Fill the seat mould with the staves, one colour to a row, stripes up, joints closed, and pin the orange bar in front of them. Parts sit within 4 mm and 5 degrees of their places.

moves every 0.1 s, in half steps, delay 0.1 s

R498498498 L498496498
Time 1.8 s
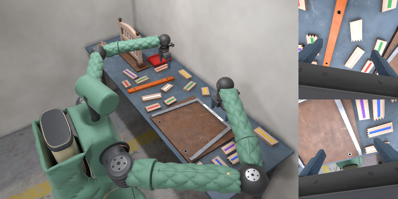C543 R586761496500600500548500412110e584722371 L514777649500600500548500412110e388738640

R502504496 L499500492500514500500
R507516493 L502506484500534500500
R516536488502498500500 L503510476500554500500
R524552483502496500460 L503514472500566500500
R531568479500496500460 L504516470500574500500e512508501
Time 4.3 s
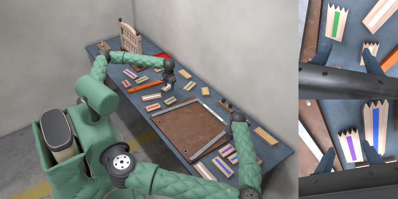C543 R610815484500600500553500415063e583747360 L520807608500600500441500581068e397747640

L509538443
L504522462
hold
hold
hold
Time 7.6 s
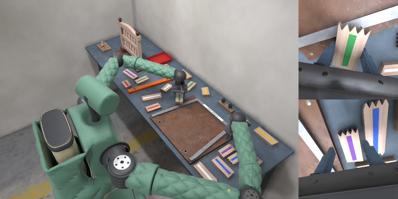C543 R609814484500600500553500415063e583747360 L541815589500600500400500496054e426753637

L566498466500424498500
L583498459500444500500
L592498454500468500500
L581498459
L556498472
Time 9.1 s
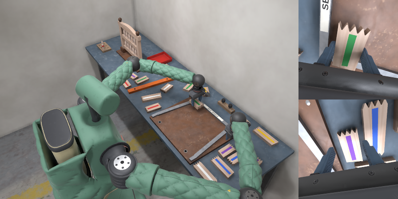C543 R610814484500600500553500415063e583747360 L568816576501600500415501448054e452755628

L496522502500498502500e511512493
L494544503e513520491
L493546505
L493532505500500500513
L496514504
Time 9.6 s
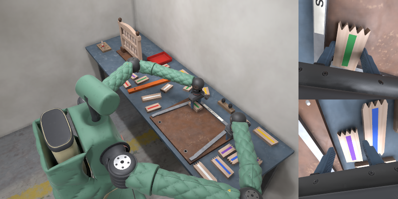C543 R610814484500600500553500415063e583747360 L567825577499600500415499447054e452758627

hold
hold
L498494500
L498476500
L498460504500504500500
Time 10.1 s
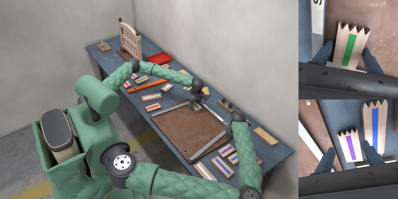C543 R610814484500600500553500415063e583747360 L567825577499600500415499447067e451759627

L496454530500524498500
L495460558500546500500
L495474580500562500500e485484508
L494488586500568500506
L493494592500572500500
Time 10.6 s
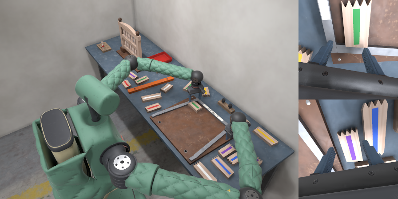C543 R609814484500600500553500415063e583747360 L566817590500600500402500481067e447754630

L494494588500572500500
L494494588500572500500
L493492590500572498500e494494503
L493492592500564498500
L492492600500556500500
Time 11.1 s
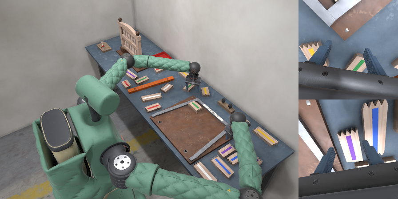C543 R609814484500600500553500415063e583747360 L565815618500600500413500550073e439752633

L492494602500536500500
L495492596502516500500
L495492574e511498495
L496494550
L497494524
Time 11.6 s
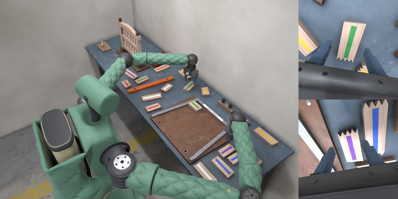C543 R609814484500600500553500415063e583747360 L564815640499600500423500564073e437751634

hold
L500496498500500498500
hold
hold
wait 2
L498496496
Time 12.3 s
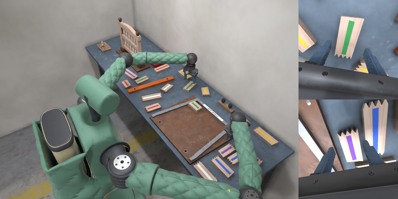C543 R609814484500600500553500415063e583747360 L564815641500600500423500564073e437751634

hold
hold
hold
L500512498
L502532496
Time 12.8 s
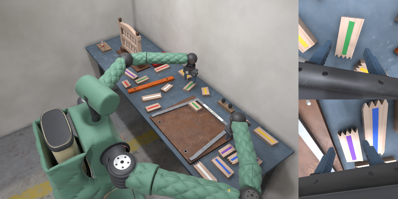C543 R609814484500600500553500415063e583747360 L564815641500600500423500564073e437751634

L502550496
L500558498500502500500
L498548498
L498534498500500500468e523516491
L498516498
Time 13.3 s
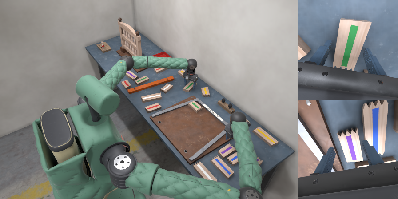C543 R609814484500600500553500415063e583747360 L565828640500600500423500564073e438757633

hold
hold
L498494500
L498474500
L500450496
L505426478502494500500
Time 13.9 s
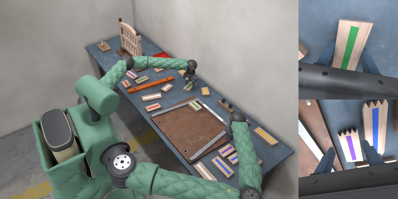C543 R609814484500600500553500415063e583747360 L565827640500600500423500564054e438755633

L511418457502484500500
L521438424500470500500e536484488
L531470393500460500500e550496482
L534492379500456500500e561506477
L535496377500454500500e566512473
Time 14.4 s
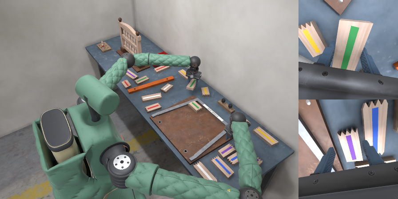C543 R609814484500600500552500415063e583747360 L569813625500600501412500547054e442751632

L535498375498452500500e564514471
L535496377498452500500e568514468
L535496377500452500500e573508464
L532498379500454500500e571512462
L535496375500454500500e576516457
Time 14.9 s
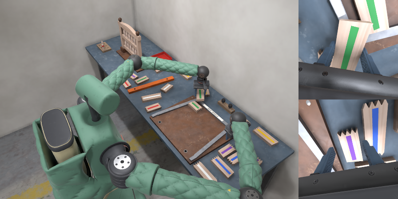C543 R609814484500600500553500415063e583747360 L580814589500600500400500501054e460752624

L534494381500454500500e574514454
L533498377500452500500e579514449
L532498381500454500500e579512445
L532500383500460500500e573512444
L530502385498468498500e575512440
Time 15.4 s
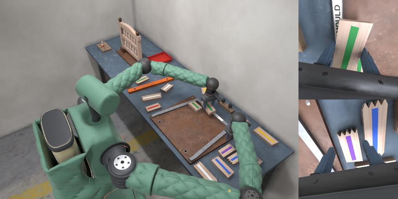C543 R610814483500600500553500415063e583747360 L588813559499600501407499463054e475753614

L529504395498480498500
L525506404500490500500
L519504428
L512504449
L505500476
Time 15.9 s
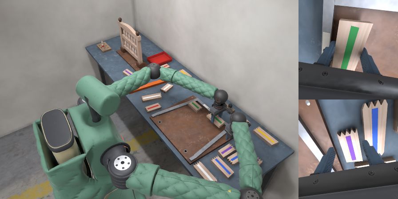C543 R610814483500600500553500415063e583747360 L596816532499600501415500447054e490755601

L499498492
hold
hold
hold
hold
L498496502
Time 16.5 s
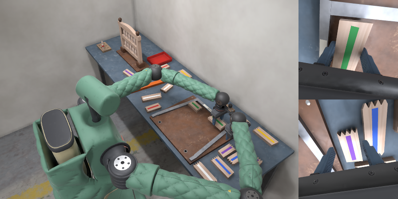C543 R610814483500600500553500415063e583747360 L597816529499600500415500447054e492756599

L496496504
L496496504
hold
hold
L498520500
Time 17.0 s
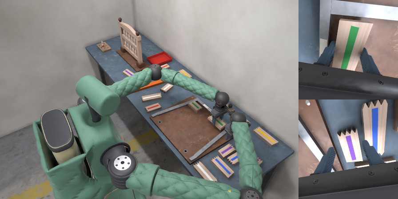C543 R610814483500600500553500415063e583747360 L597816529499600500415500447054e492756599

L498542500498500498500
L498544498e507526489
L500526496500500498513e510516487
L498512496
hold
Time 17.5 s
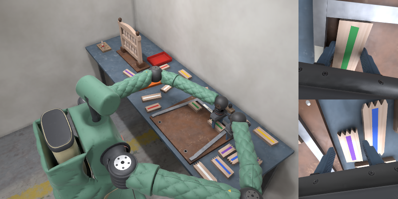C543 R610814484500600500553500415063e583747360 L597825529500600500415500448054e492760599

hold
L498492502
L498474502
L491454507500496500500
L464448534500486500500
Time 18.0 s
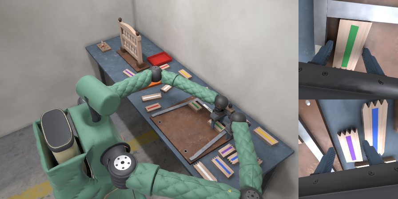C543 R610814484500600500553500415063e583747360 L597822529500600500415500447067e492759599

L434456567500476500500e443484556
L413474590498468500500
L404488597498464500500
L404498599500464500500e399508569
L404498599500464502500e396502564
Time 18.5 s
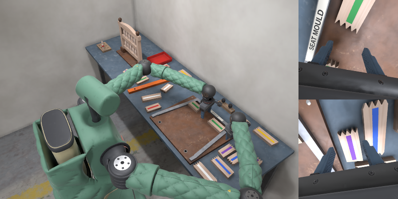C543 R609814484500600500553500415063e583747360 L578815549501600500431500427067e473756615

L404498597500464502500e401502555
L402500599500464502500e393508552
L401496601500462500500e385502549
L404496599500464500506e391500539
L401498601500464502500e383500537
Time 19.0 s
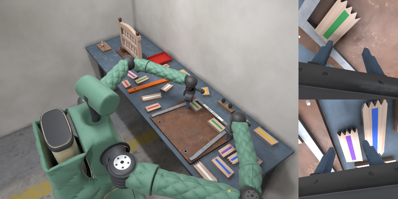C543 R610814484500600500553500415063e583747360 L552815575501600500460500408067e442755631

L404498599500464502500e390502527
L404498599500464500500e387496523
L404498597500464500500
L404496595500464502500
L404496597500464502500
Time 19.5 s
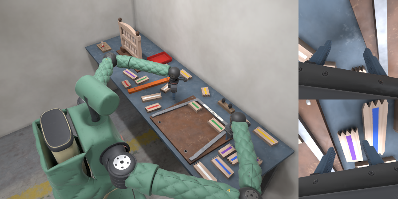C543 R609814484500600500553500415063e583747360 L526815603501600500493500400073e408753640

L404496597500464500500e397490500
L404498597500462500500e398488496
L406496596502464500500e410492491
L406496596502464502500e411492489
Re503502512 L404496595500464502500e415488486
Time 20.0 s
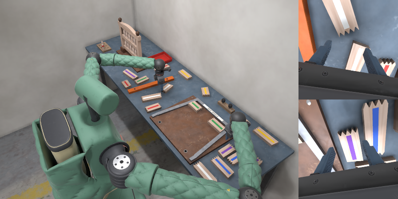C543 R609814484500600500553500415063e583747360 L501815630501600500527500404073e377751639

L406496596500466500500
L406496596500468500500
L406498594500470500500
L413496588502480500500
L422494579502490500500
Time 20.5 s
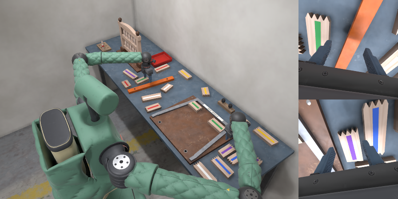C543 R609814484500600500553500415063e583747360 L476815655501600499554499416073e353747634

L438496563
L457496543
L478496520
L491496505
hold
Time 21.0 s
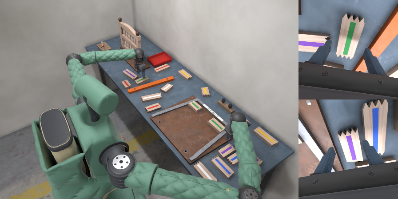C543 R609814484500600500553500415063e583747360 L464815668501600500556499417073e343746630

hold
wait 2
L501494494
L503494494
hold
hold
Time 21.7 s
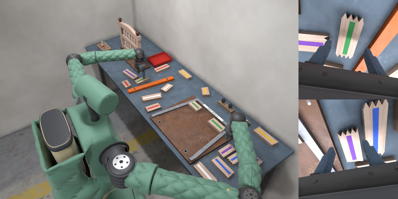C543 R609814484500600500553500415063e583747360 L464815668501600500556500417073e343746630

hold
L498512498
L498532500
L500550500500502502500
L500554498
L500546498
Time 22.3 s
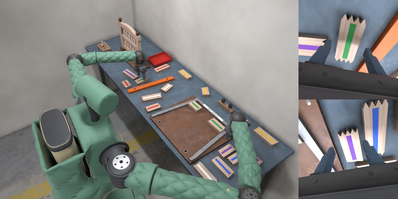C543 R609814484500600500553500415063e583747360 L464821668500600500556500417073e344747630

L500532498502500500468
L500514498
hold
L498496498
L498492498
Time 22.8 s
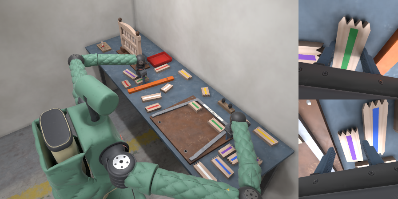C543 R609814484500600500553500415063e583747360 L464830668499600500555500417054e346748631

L498474498
L503448494
L516426482500506498500
L534416464500516500500
L562440439500528500500e550500520
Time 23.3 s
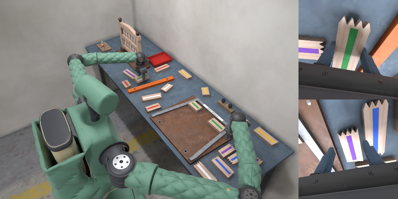C543 R609814484500600500553500415063e583747360 L465821667500600500554500416054e345747631

L582474419500536500500e571504527
L593492408500542500500
L591496408500542500500
L592496406498542500500
L592496406498540500500
